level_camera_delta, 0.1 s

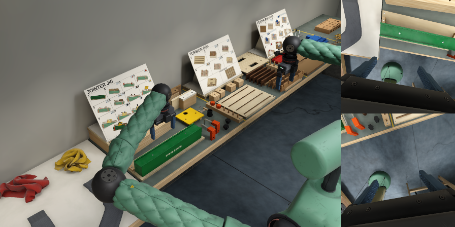R 558 900 1525, 0 100 0, 75 0 66, 110. L -63 990 1262, 0 100 0, 75 0 66, 110. Base. Camera 1264, -2 58 82, 100 3 0

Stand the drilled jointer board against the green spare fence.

R496502503500500500500 L497503502500500500500 B523503508
